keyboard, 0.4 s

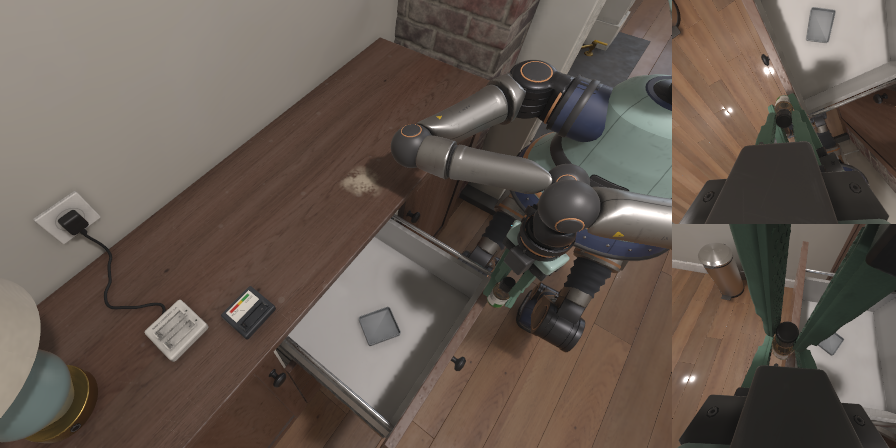R 281 675 283, -39 73 -56, -82 0 57, 31. L 282 627 285, 1 100 0, -51 1 86, 22. Camera 932, -3 83 56, 100 4 0

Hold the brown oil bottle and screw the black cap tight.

R> r1 x31 L> e44 x22
